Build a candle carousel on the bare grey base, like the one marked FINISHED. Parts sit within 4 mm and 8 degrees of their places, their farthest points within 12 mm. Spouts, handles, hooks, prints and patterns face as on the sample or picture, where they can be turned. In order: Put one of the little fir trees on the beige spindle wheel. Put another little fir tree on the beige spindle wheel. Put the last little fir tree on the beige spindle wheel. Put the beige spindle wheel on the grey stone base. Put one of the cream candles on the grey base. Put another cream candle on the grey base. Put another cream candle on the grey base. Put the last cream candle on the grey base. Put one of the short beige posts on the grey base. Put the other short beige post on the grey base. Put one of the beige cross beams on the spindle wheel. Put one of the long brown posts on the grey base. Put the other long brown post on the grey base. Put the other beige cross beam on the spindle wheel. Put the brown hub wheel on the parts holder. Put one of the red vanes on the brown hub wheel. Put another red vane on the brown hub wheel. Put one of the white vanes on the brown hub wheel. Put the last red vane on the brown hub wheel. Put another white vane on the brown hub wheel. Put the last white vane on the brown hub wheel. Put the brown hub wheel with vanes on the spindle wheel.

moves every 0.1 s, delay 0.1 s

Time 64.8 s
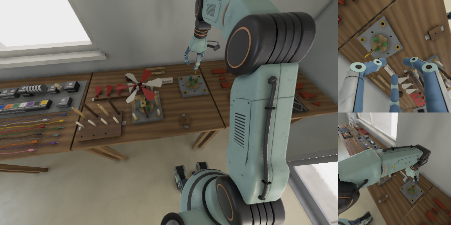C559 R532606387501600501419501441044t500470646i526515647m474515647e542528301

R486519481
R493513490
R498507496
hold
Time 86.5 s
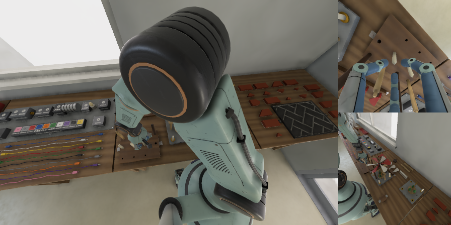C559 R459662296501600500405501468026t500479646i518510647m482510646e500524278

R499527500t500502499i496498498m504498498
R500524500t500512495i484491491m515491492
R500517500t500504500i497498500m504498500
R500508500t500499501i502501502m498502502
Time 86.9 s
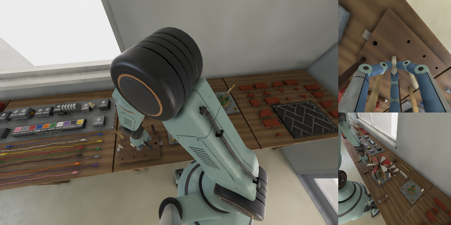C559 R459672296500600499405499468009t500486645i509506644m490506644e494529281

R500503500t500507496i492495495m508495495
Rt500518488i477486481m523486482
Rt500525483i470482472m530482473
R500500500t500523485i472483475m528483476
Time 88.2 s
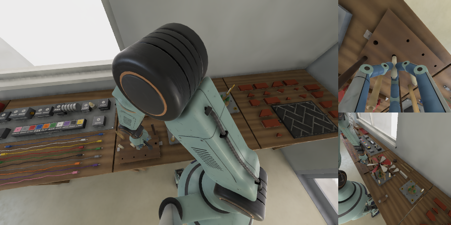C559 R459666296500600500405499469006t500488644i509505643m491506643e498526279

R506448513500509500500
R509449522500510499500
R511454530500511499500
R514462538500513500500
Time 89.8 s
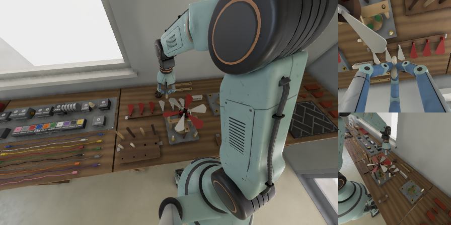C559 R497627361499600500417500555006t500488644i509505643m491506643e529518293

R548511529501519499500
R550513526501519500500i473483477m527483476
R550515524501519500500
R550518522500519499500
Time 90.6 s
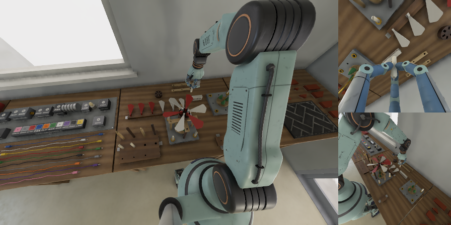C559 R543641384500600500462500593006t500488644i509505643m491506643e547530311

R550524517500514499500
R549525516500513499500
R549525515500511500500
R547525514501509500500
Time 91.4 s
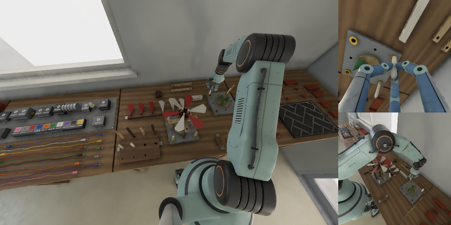C559 R582661396500600500493500600006t500488644i509505643m491506643e566550325

R504509501
R500506500
hold
hold
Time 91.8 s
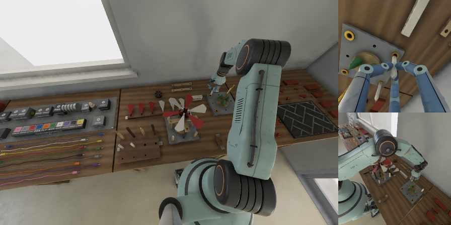C559 R584664396500600500493500600006t500488644i509505643m491506643e566552326

hold
R499505502
R499510503501500499500
R499513502
R499513500
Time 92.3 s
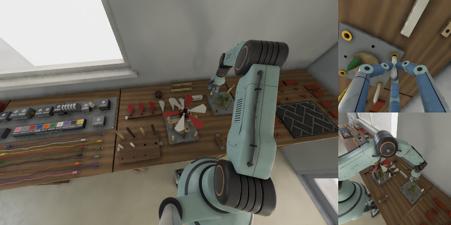C559 R584667397501600500493500600006t500488644i509505643m491506643e566553327

R500513499
R500516500t500523485i474483478
R500518501
R500517500
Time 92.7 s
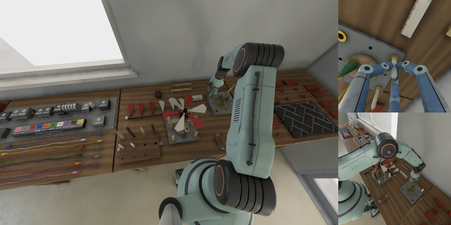C559 R584671397501600501493499600006t500488644i509505643m491506643e566556328

R500512500
Rt500522486i472484476
R500512500
hold
R500511500t500517490i478487484m522487484
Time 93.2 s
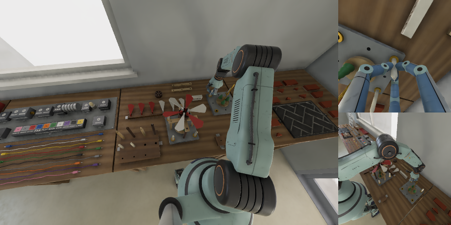C559 R584673398502600501493499600006t500488643i508505643m491506643e567557329

R500506500t500506497i492495496m508495496
R500501500t500499500i501500500m499500500
R500501500t500498500i501501500m499501500
hold
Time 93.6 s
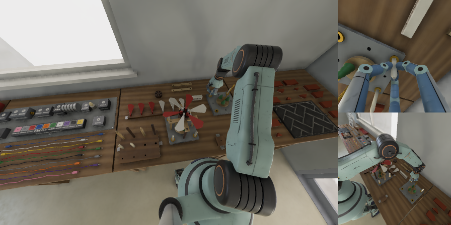C559 R583673397501600501493499600010t500486644i510506644m489507643e566557328

hold
hold
hold
R500494500t500488501i512507501m489506501
R500486500t500483502i517509502m484508502
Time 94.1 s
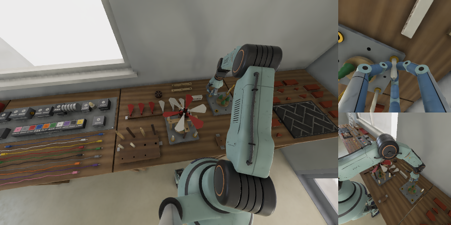C559 R583672397501600501493499600015t500483644i512508644m487508644e566556328

R500477500t500486502i515508502m486508502
R499470499t500494502i508504502m493504502
R495469496500499500500i502501501
R490470493499496500500
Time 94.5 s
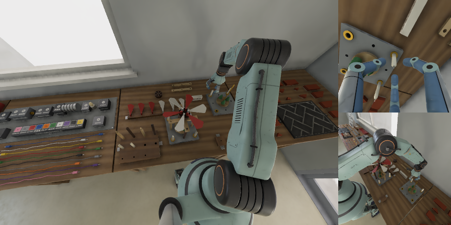C559 R583660396501600501493499600045t500470647i526515646m474515646e565549324

R480467487499493500500
R471464481500490500500
R464464477500488500500
R462466475499486500500
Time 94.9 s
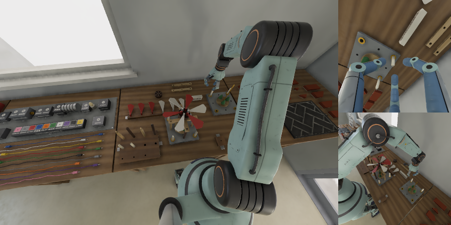C559 R571645389502600501479499598044t500470647i526515646m474515646e558535315

R460468474499485500500
R459470474499483500500
R458472473499481500500
R458474472499480501500
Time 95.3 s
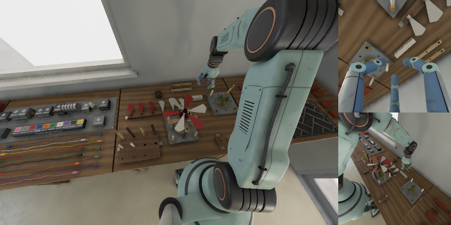C559 R556633379502600501458500591044t500470647i526515646m474515646e552525306

R457475471499479501500
R456477470499479500500
R455480469499478500500
R455483469498476500500
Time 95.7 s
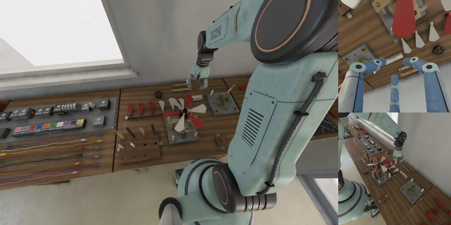C559 R534622365502600501429500570044t500470647i526515646m474515646e543514289

R456486469498476500500
R455489468499476501500
R454493466499475501500
R454497465499475501500
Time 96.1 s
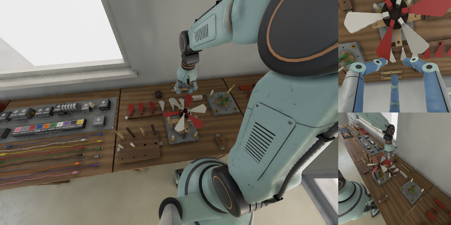C559 R515617351502600501408501540044t500470647i526515646m474515646e539509279

R454501466499475501500
R455504466499475501500
R455507466499476501500
R456510466500476500500
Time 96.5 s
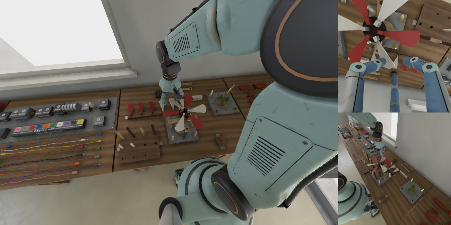C559 R497617338501600501400501508044t500470647i526515646m474515646e536508274

R456513465500476500500
R456514465499477501500
R458516466499479501500
R458519467499479501500
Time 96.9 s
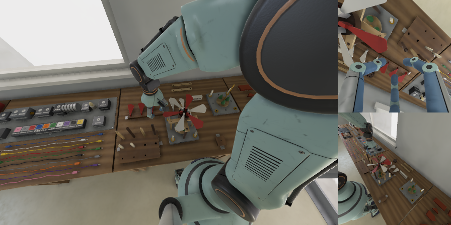C559 R478623323501600501404501473044t500470647i526515646m474515646e530508272

R458521467499480501500
R459524468499481501500
R460527468500482501500
R462530469500484501500
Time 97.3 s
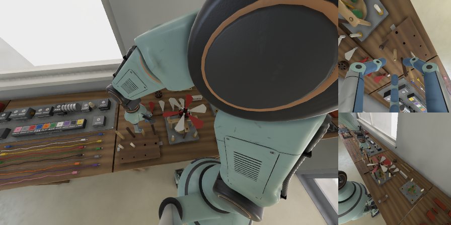C559 R458634306501600501418501443044t500470647i526515646m474515646e515513272

R464534472499486501500
R468538475499487501500
R475540481500490501500
R483539487500493501500
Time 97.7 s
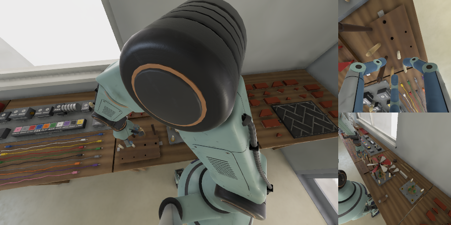C559 R446648296501600500429501429044t500470647i526515646m474515646e503519273

R491530494500495501500
R497518498
R500508499500499500500
R500503500
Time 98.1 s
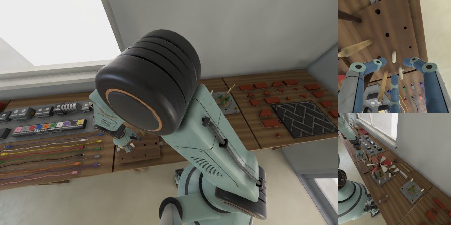C559 R442659293500600500434500425044t500470647i526515646m474515646e494527274

hold
hold
R500506501t500506500i496497501m504497501
R500513501499500501500t500512500i491494501m510494501
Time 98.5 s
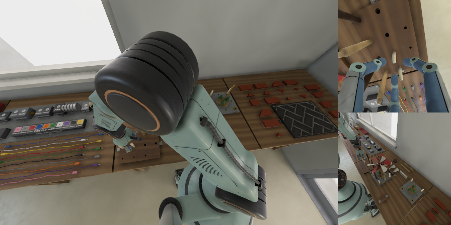C559 R442659293500600500434501425044t500470647i526515646m474515646e493527275

R499522501t500513500i490494500m510494500
R499527501t500513500i488494500m512493500
R499524500t500504498i494497497m506496497
R500517500t500513493i483490490m518490490
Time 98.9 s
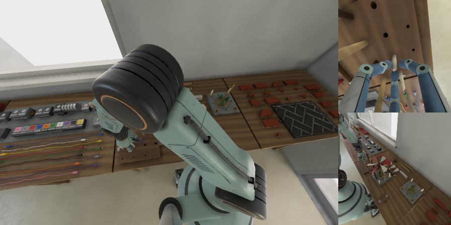C559 R442669294500600499434499425017t500485647i515509647m486508647e489532277

R500509500t500504499i496497498m505497498
Rt500513495i485491492m515491492
Rt500523487i474485481m526485481
Rt500528481i468481472m532482472
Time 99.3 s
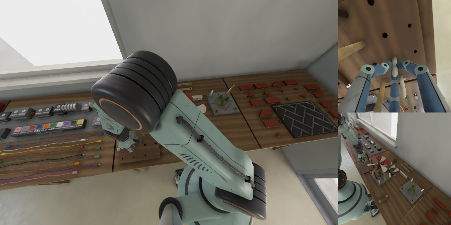C559 R442672294500600500434499425008t500488646i511506645m490505645e486535278

Rt500526482i469482474m530483474
Rt500525483i470482475m529483475
Rm529484476
Rt500524484
R500499500
R500494500
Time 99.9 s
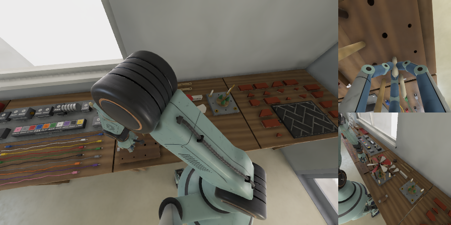C559 R442672294500600500434499425006t500489645i510506644m491505645e486535278

R501488500
R504484500500501500500
R508481502
R517474505500502500500
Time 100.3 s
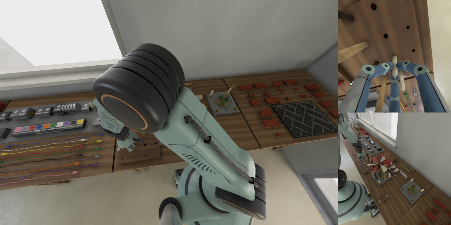C559 R443666294499600500433499425006t500489645i510506644m491505645e491530277

R527467508500504500500
R535461510500506499500
R539458511500507499500
R540458511500508499500
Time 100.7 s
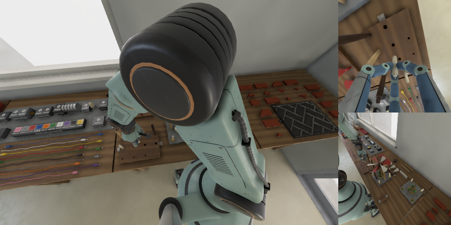C559 R457650298499600500428499431006t500489645i510506644m491505645e507518274

R541459511500509499500
R542460511500510499500
R542461511500510500500
R544461511500511500500
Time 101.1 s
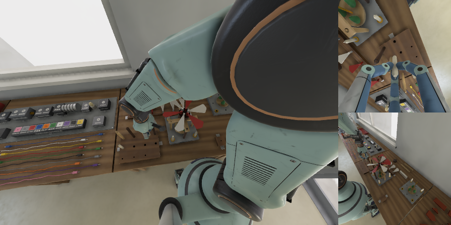C559 R475632303499600500419499442006t500489645i510506644m491505645e528508267

R545462511499512499500
R545465511499513499500
R547466512500513499500
R549469512500513498500
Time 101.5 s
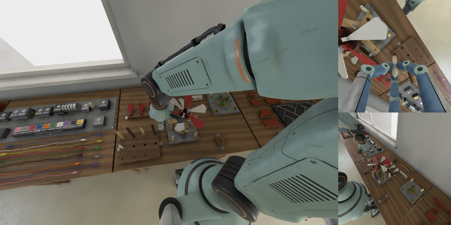C559 R492618307498600500410498456006t500489645i510506644m491505645e541504259

R551472511500514498500
R553477511500515499500
R555483512500515499500
R557491512500515498500
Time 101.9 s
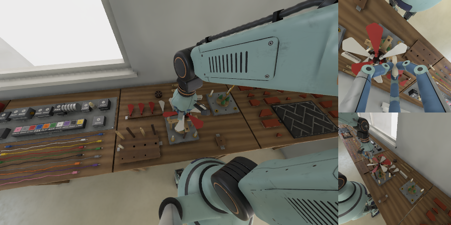C559 R515607312499600500403499476006t500489645i510506644m491505645e552502245

R557498512500515498500
R556505512500515499500
R556512513500515499500
R555519515500515498500
